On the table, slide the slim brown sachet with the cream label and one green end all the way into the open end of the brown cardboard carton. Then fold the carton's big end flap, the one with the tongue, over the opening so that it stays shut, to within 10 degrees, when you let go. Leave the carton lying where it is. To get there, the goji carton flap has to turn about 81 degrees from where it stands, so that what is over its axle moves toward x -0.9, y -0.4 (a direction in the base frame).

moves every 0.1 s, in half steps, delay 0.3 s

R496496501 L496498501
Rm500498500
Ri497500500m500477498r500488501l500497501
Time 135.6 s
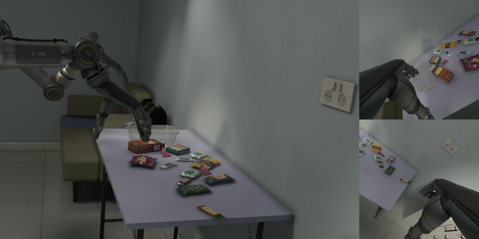C512 R463570531500600500595500530114t518487647i525624648m505625649r485625645l467623622e365517478 L418570757500600500404500471114t518513647i525376648m505376649r485375645l467377622e341580767

Ri495500500m500448482r500451492l502474508
Ri494500499m502435454r502430465l507437495
Rm503453449r503440437l509428462
Rm502480463r503471444l505454445
Rm501495485r501494469l502486455
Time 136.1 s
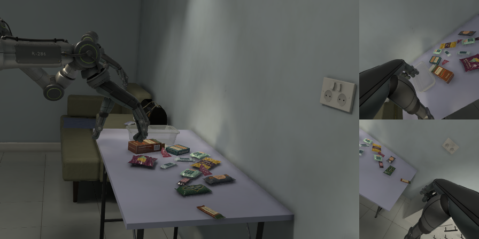C512 R463570531500600500595500530092t518487647i520622649m505572630r485576636l469593630e365517478 L418569757500600500404500471114t518513647i525376648m505376649r485375645l467377622e341580767

Rm500498492l500502483
Ri499501500m500500494r500500498l501500493
R512498510499498498500t500503501i499498500m500500496l501500497 L504496492501508497500
R536500527497494497500t500507501i499494500 L516490479503522497500
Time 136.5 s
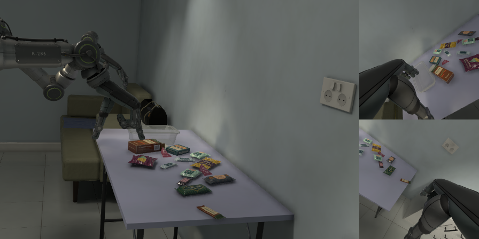C512 R463570531500600500595500530080t518487647i519619649m507552592r488547580l474546574e365517478 L418569757500600500404500471114t518513647i525376648m505376649r485375645l467377622e341580767

R561500543494490496500t500510501i500491500 L525484465506536493500
R576502555492488496500t500511500i500490499 L533480458508546493500
R584502560492486496500t500511500i500490500 L536480454508550493500
R586500564492486495500t500511500i500490498 L534478453508552493500
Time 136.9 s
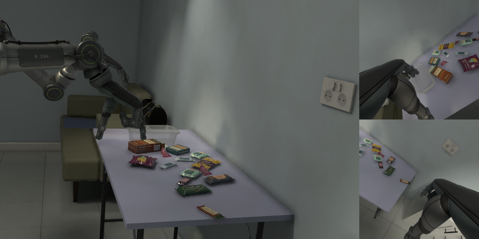C512 R467570533501600499595499532070t518494648i518613650m507552588r488547579l475546571e369526481 L419568755501600502402501479114t518513647i525376648m505376649r485375645l467377622e343580766

R584498565492486495500t500510499i500490492 L534476453508552493500
R584498565490486495500t500510495i500489486 L532476454508552493500
R584500565490486495500t500511488i500496492 L534478453507552491500
R586502564490486495500t500510484i500496492 L536478452507552491500
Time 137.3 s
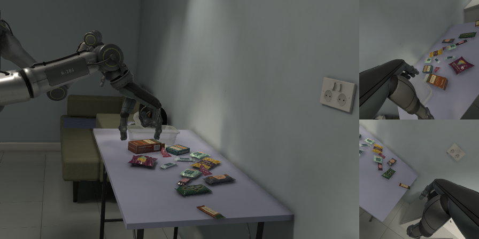C512 R481571542503600496592499538049t518508648i518598647m507552588r488547579l475546571e385544495 L426566748505600506400505505114t518513647i525376648m505376649r485375645l467377622e347579763

R586502564491484493500t501508495i501496498r500501499l500500499 L536478452507552491500
R585500562491486493500t500510502i502486492m500500497r500501497l500500497 L534476453508550493500
R585500562491486493500t500500498i500500497m500501500r500501500l501500500 L533476451508550493500
R585500562491486493500t500502495i500500501m500500499r500499500l501500500 L533478451506550493500
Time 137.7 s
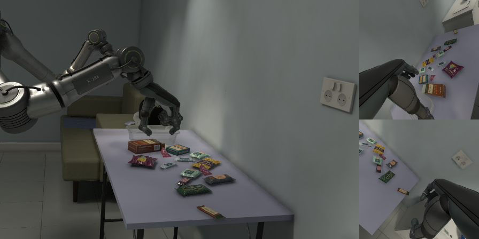C512 R493571550505600492590500544034t519520635i518592636m507552588r488547579l475546571e396551507 L431563742510599508405508529114t518513647i525376648m505376649r485375645l467377622e351577761

R585500562492486495500t501497492i500505498m500500502r500500501l500500502 L534478453506552493500
R585500562492486495500t500497497i500503500 L534478455508552493500
R585500562491486493500m500500501 L534476455507552491500
R584500560491486493500 L534476455507552491500
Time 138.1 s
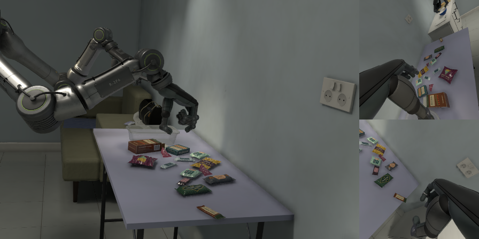C512 R506572559508599488586499551028t519524633i519588633m507552587r488548578l475546570e408555523 L437560734516598509416509554114t518513647i525376648m505376649r485375645l467377622e357574758

R584500560491486493500 L534476453507552491500
R584500560491486493500 L534478453508552493500
R584500560491486493500 L534478453508550493500
R586500560491486493500 L534476455508550493500
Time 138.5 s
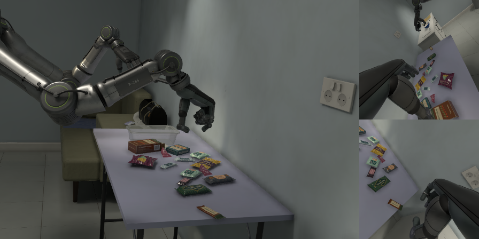C512 R520572568511598485582500558032t519521631i519590632m507552589r488548578l474546571e418552539 L443556727522597508435509575114t518513647i525376648m505376649r485375645l467377622e364570754

R572500550493488492500 L534476453508550493500
R544498533 L534476455508552493500
L534476455508552493500
R503496503 L534476453508552493500
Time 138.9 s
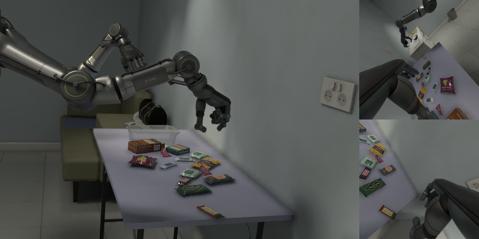C512 R535573578515597481576501565032t519521631i519590632m507552589r488548578l474546571e429542558 L450553719528596505461506592114t518513647i525376648m505376649r485375645l467377622e373563748

L534476453508552493500
L534476453507552491500
L528480462506542493500
L517486477502528495500
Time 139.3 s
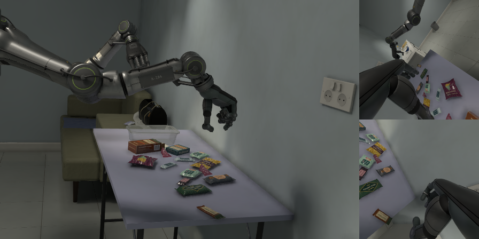C512 R538573580517597480575500566032t519521631i519590632m507552589r488548578l474546571e430540561 L455550713531595502484503599114t518513647i525376648m505376649r485375645l467377622e378557743

L507492489501514497500
hold
hold
hold
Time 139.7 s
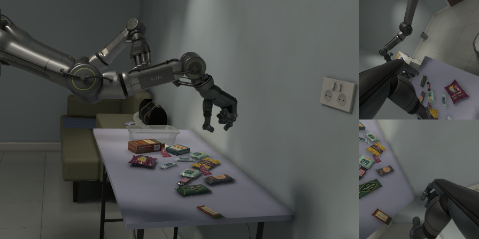C512 R538573580517597480575500566032t519521631i519590632m507552589r488548578l474546571e430540561 L460547707534594497506500600114t518513647i525376648m505376649r485375645l467377622e384549738

hold
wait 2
R493494503 L494496502
R492492501
R492494501
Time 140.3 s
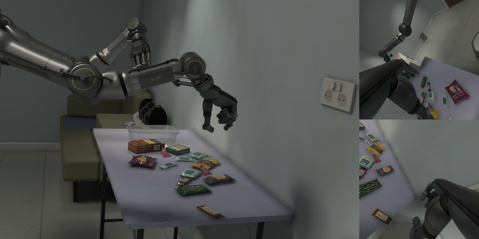C512 R538573580517597480576500566032t519521631i519590632m507552589r488548578l474546571e430540561 L460547706534594497507500600114t518513647i525376648m505376649r485375645l467377622e384549737

hold
hold
hold
R494498502 L496500501
R494504502e506500511 L496508501e502506499
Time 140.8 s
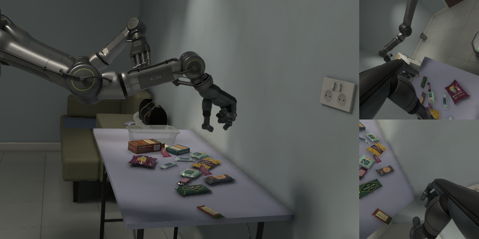C512 R538573580517597480576500566032t519521631i519590632m507552589r488548578l474546571e430540560 L460547707534594497507500600114t518513647i525376648m505376649r485375645l467377622e384549738

R494516502e506510511 L496518501e502516499
R496528501e507522512 L496530501e502528499
R496540501e506534511 L496542501e502540499
R496552501e504544511 L496554501e501550497
R496564501e504550511 L496564501e499558496
R496560501e504550511 L496560501e501556497
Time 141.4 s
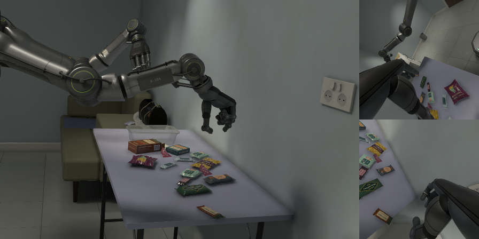C512 R538576580517597480576500566032t519521631i519590632m507552589r488548578l474546571e430544560 L460550707534594497507500600114t518513647i525376648m505376649r485375645l467377622e384553738

R496558501e504550511 L496560501e501556497
R496554501e504550511 L496556501e502554499
R494554502e504550511 L496556501e502554499
R494552502e504548511 L496554501e502552499
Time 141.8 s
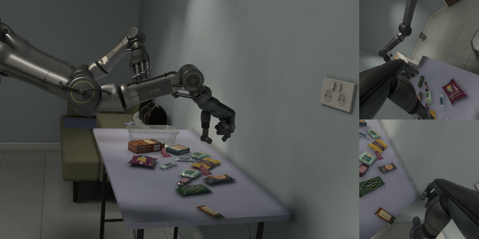C512 R538585580517597480576500566032t519521631i519590632m507552589r488548578l474546571e429553560 L460560707534594497507500600114t518513647i525376648m505376649r485375645l467377622e384562737

R496550501e506546511 L496552501e504550499
R496552501e506548511 L496554501e504552499
R496552501e506550511 L496554501e504554499
R496556500e505552509 L496558501e504556499
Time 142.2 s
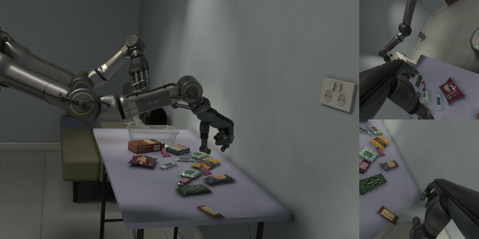C512 R538593580517597480576500566032t519521631i519590632m507552589r488548578l474546571e429559560 L460567707534594497507500600114t518513647i525376648m505376649r485375645l467377622e384568737

R496558500e504552509 L498560501e502556499
R496554500e504548509 L496554501e502552499
R496552501e504546509 L496552501e502550499
R496548501e504546511 L496550501e502550499
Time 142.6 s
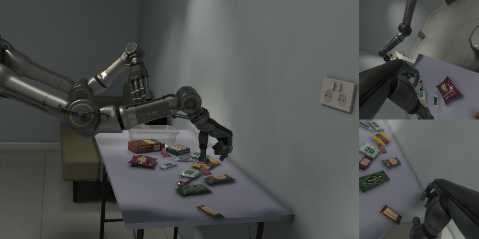C512 R538602580517597480575500566032t519521631i519590632m507552589r488548578l474546571e430568561 L460576707534594497507500600114t518513647i525376648m505376649r485375645l467377622e384577737

R494552502e504548511 L496554501e502552499
R496548501e505546509 L498550501e504550499
R496554501e504550509 L498554501e504552499
R496554501e505550509 L498554501e504554499
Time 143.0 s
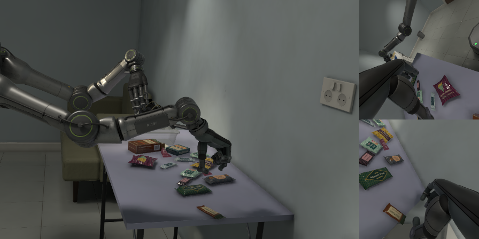C512 R538611580517597480575500566032t519521631i519590632m507552589r488548578l474546571e430579561 L459586707534594497507500600114t518513647i525376648m505376649r485375645l467377622e384588737

R496554501e505552509 L496556501e502556499
R496554501e505552509 L496558501e502556499
R496556501e504552509 L496558501e502558499
R496556501e504552509 L496558501e502556499
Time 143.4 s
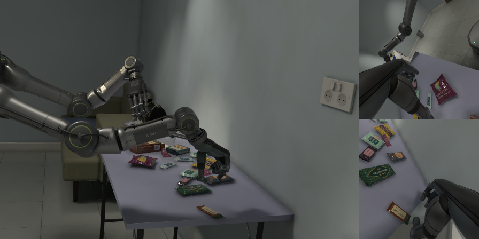C512 R538619580517597480576500566032t519521631i519590632m507552589r488548578l474546571e430585561 L460593707534594497507500600114t518513647i525376648m505376649r485375645l467377622e384594737

R496554501e504550509 L496556501e502554499
R496552501e504548509 L498554501e502552499
R496546501e505546509 L498548501e504548499
R496538501e505542509 L498540501e506542500
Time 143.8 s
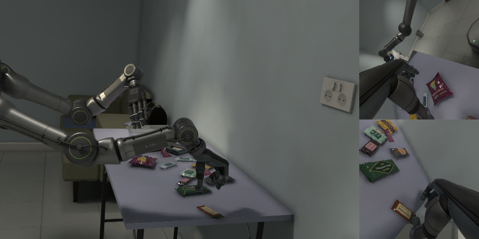C512 R538629580517597480576500566032t519521631i519590632m507552589r488548578l474546571e430596561 L459603707534594497507500600114t518513647i525376648m505376649r485375645l467377622e384605737

R496526501e505530509 L496528501e506530500
hold
hold
L496500501
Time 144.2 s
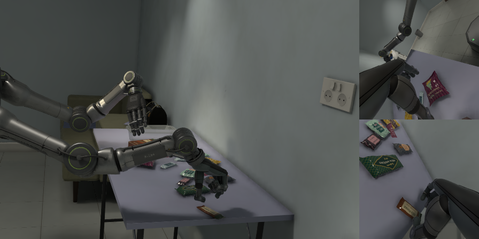C512 R538636580517597480575500566032t519521631i519590632m507552589r488548578l474546571e430604561 L460611707534594497507500600114t518513647i525376648m505376649r485375645l467377622e384612737

hold
hold
hold
R497502499
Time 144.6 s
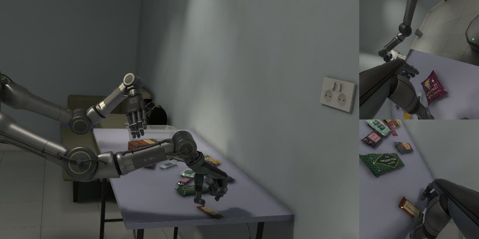C512 R538637580517597480576500566032t519521631i519590632m507552589r488548578l474546571e430605561 L459612707534594497507500600114t518513647i525376648m505376649r485375645l467377622e384613738

R499506498
R499510496
R499512498
R501512497500498500500
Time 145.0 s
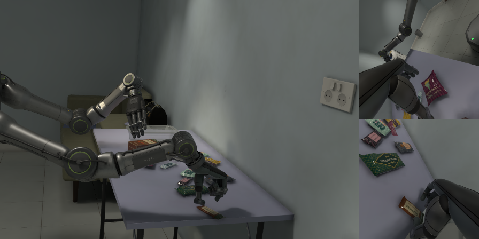C512 R538638580517597480576500566032t519521631i519590632m507552589r488548578l474546571e430605561 L459612707534594497507500600114t518513647i525376648m505376649r485375645l467377622e384613738

R501512497
R501512497
R499512498
R499512496
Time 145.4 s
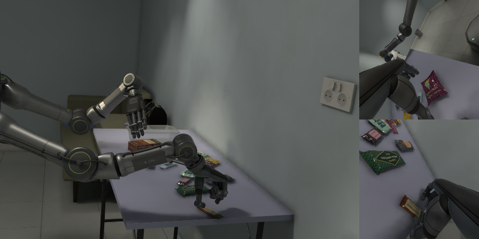C512 R539640579517597481575500566032t519521631i519590632m507552589r488548578l474546571e430605561 L460612707534594497507500600114t518513647i525376648m505376649r485375645l467377622e384613738

R499512498
R497512499
R497512499
R496512500
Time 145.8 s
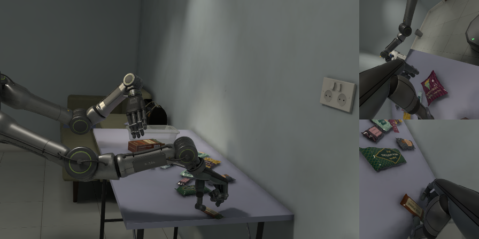C512 R539642579517597481575500566032t519521631i519590632m507552589r488548578l474546571e430605561 L460612707534594497507500600114t518513647i525376648m505376649r485375645l467377622e384613738

R496512501
R496514501500498500500
R496512501
R496512501
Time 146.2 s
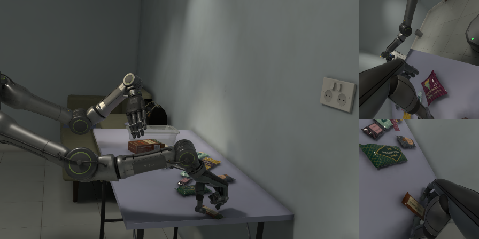C512 R539645579517597481575500566032t519521631i519590632m507552589r488548578l474546571e430605561 L459612707534594497507500600114t518513647i525376648m505376649r485375645l467377622e384613738

R496512501
R496514501
R496496501
hold
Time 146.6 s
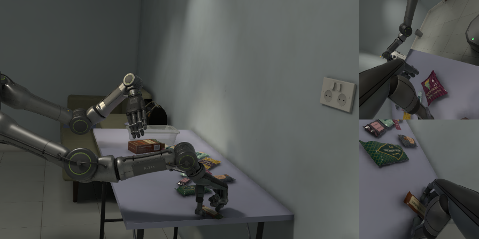C512 R539647579517597481574500567032t519521631i519590632m507552589r488548578l474546571e430606562 L459612707534594497507500600114t518513647i525376648m505376649r485375645l467377622e384613738

Ri500501501
hold
hold
hold
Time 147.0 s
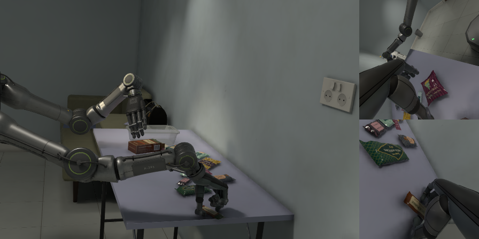C512 R539647579517597481574500567032t519521631i519590632m507552589r488548578l474546571e430606562 L460612707534594497507500600114t518513647i525376648m505376649r485375645l467377622e384614737

Rt500502497i500499497
Rt501506497i501495497
Rt501509498i501492498
Rt501511500i501490500
Rt501508500i501489500
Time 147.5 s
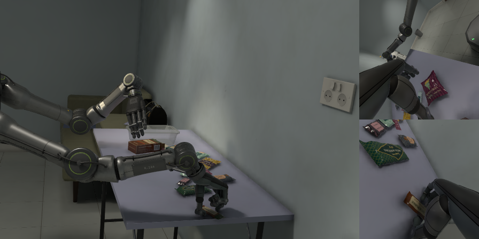C512 R539647579517597481574500567029t519523629i519589630m507552589r488548578l474546571e430606562 L460612707534594497507500600114t518513647i525376648m505376649r485375645l467377622e384613738

Ri502489500
Rt501504500i502489500
Rt501506500i501494500
Rt500508499i500495499
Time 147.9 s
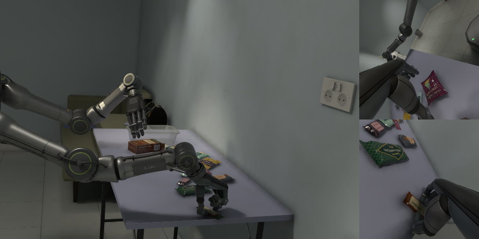C512 R539647579517597481574500567013t520533628i521576630m507552588r488548578l474546571e430606562 L459612707534594497507500600114t518513647i525376648m505376649r485375645l467377622e384613738

R496498500t500508499
Rt500498498i501496498m500500499l501500499
Rt500499498i501494498m500500496r500500496l501500497
Rt500499498i501493498
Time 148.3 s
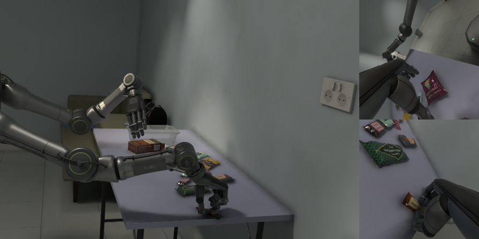C512 R539647579517597481574500567004t521539629i521571630m507552588r488548578l474546571e430606562 L459612707534594497507500600114t518513647i525376648m505376649r485375645l467377622e384613738

Rm500500496l501500497
Rt500503500i500496499m500500496r500500497l501501497
Rt500503500i500496499m500500496r500500497
R496498501m500500496r500500497l500501497
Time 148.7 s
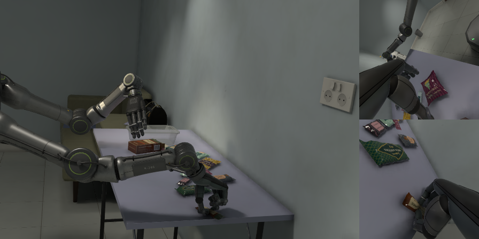C512 R539647579517597481574500567003t521538627i522566629m507552584r488548575l475546568e430606562 L460612707534594497507500600114t518513647i525376648m505376649r485375645l467377622e384614738

Rt501504499i501496499m500500496r500501497l500500497
Rt500504499r500501497l500501497
Rt500503499m500501498
Rt500502500i500498500m500501501r499501500l500501500
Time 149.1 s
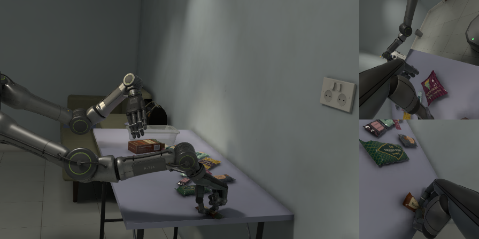C512 R539647579517597481574500567000t521539627i522563629m508552579r488548571l475548564e430606562 L459612707534594497507500600114t518513647i525376648m505376649r485375645l467377622e384613738

Rt500501500m500500503r500501501l500500502
Rm500500504r500500503l500499503
Rm500499504r500500503l501499503
Rm500500504r500499503l501499503
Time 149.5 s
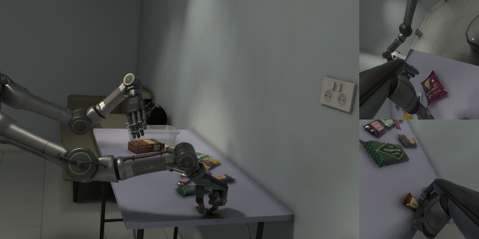C512 R539647579517597481574500567000t521540627i523563630m508553578r488549570l474548563e430606562 L459612707534594497507500600114t518513647i525376648m505376649r485375645l467377622e384613738

Rt500501500r500499503
Rm500500503l500500502
Rr500500502
R496496501m500500502
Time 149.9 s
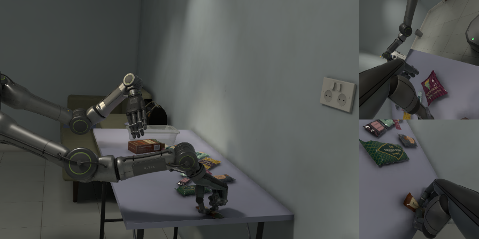C512 R539647579517597481574500567000t521540628i522563630m508552583r488548574l475547567e430606562 L459612707534594497507500600114t518513647i525376648m505376649r485375645l467377622e384613738

R496488501l500500501
R496480501r500500501
R496468501
R496458501m500500501
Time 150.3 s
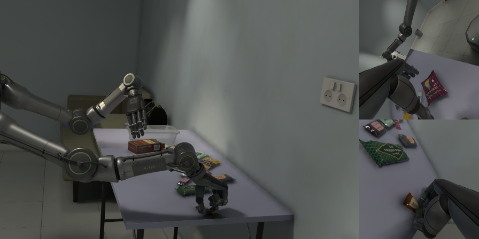C512 R539647579517597481574500567000t521540628i522563630m508552585r488548576l474547569e430606562 L459612707534594497507500600114t518513647i525376648m505376649r485375645l467377622e384613738

R496448501
R496442500498502501500
R496436500i500499500
R496438501
